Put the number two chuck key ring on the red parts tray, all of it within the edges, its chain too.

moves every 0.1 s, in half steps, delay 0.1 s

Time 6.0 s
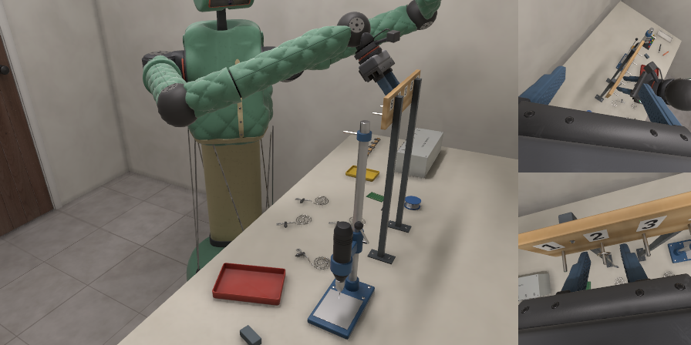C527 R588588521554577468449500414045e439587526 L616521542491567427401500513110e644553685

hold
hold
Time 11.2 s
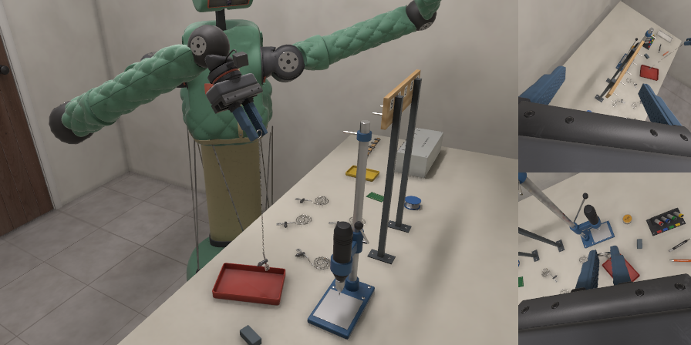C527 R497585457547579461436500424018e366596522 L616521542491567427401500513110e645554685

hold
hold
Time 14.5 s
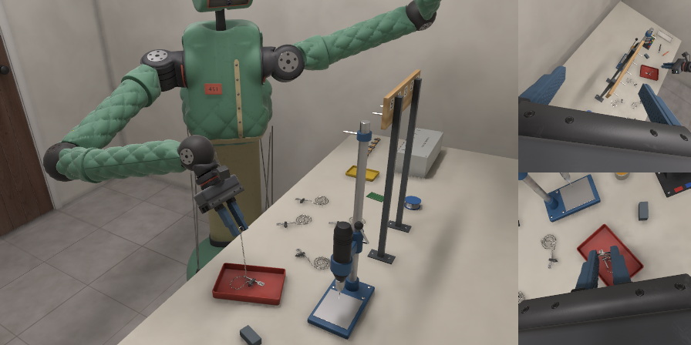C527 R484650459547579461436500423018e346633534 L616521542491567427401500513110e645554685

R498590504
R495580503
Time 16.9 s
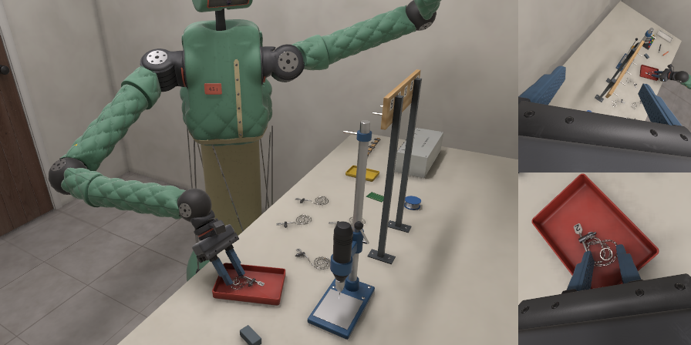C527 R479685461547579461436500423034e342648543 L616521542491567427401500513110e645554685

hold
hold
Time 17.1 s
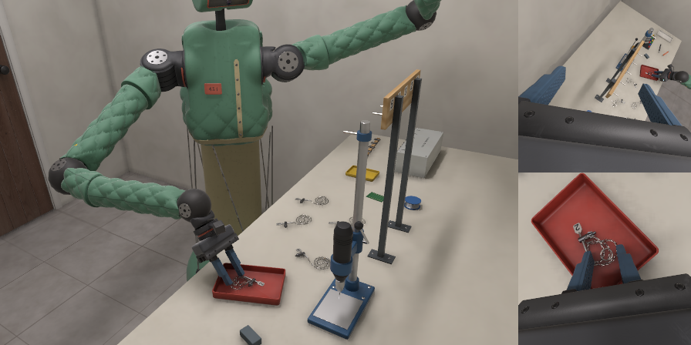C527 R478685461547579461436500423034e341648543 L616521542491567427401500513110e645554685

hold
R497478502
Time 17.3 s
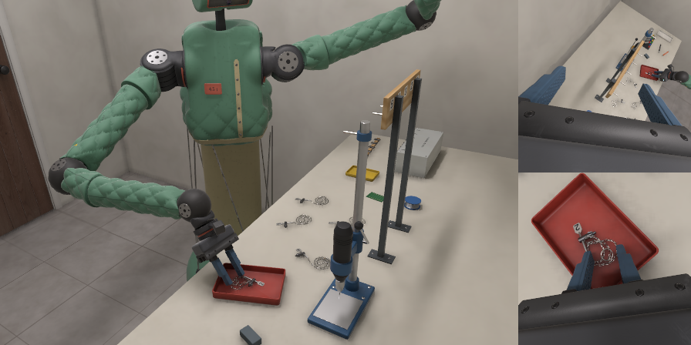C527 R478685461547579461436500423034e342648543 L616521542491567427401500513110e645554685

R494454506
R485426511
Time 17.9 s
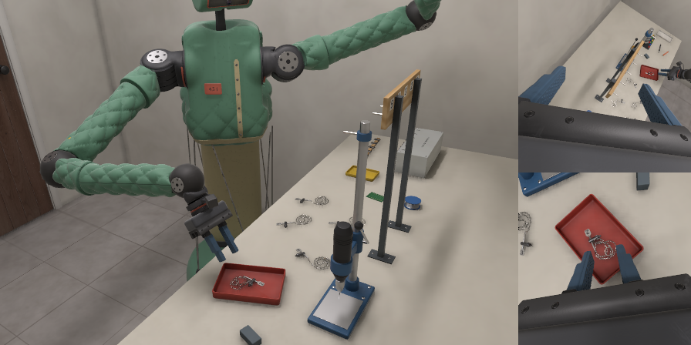C527 R474666464547579461436500423034e336640542 L616521542491567427401500513110e645555685

R481450516
R491472508
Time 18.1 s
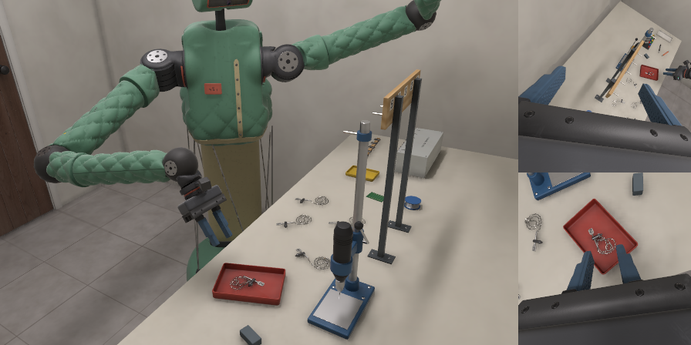C527 R471657467547579461436500423034e333637542 L616521543491567426401500513110e645555685

hold
hold
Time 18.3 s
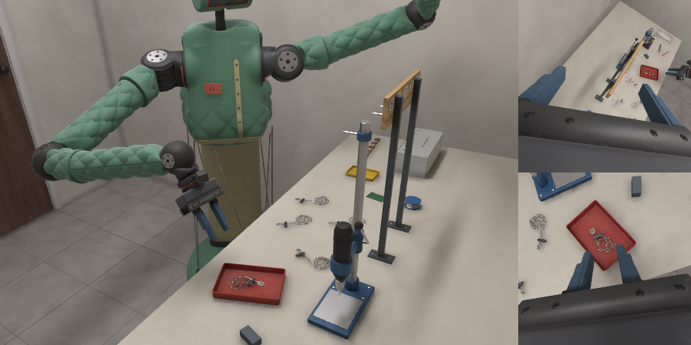C527 R470654467547579461436500423034e332635542 L616521542491567427401500513110e645554685

hold
hold
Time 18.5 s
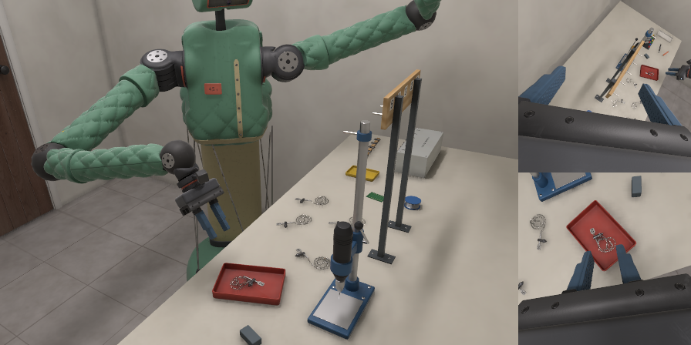C527 R470654467547579461436500423034e332635542 L616521542491567427401500513110e645554685

hold
hold
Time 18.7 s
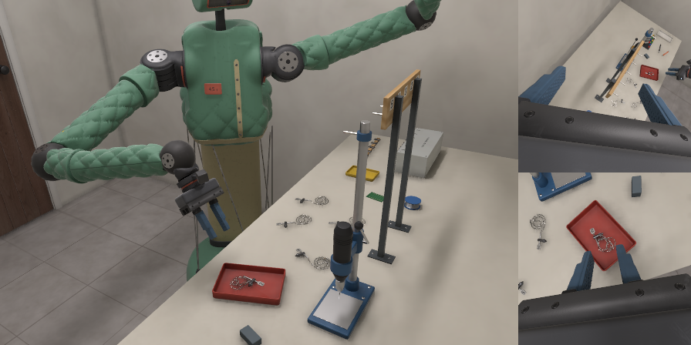C527 R470654467547579461436500423034e332635542 L616521542491567427401500513110e645554685

hold
hold
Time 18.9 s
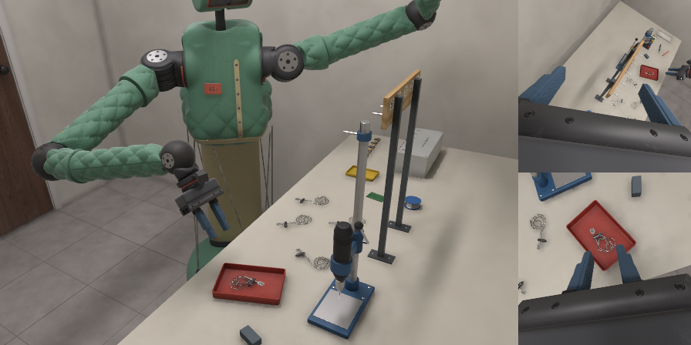C527 R470654467547579461436500423034e332635542 L616521542491567427401500513110e645554685

hold
hold
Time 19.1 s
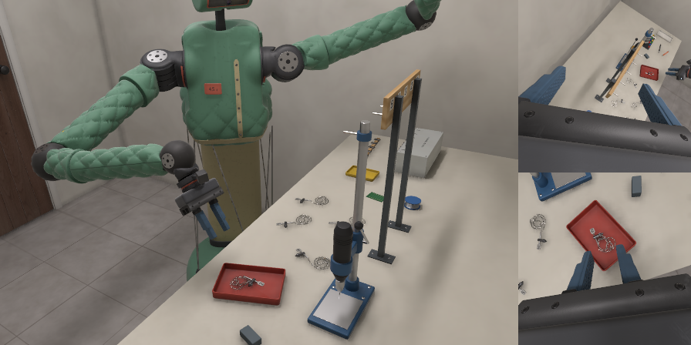C527 R470654467547579461436500423034e332635542 L616521542491567427401500513110e645554685

R497496502
hold
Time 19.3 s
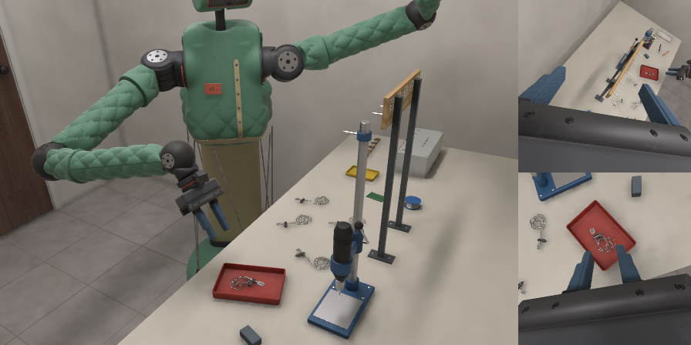C527 R470654467547579461436500423034e332635542 L616521542491567427401500513110e645554685

done
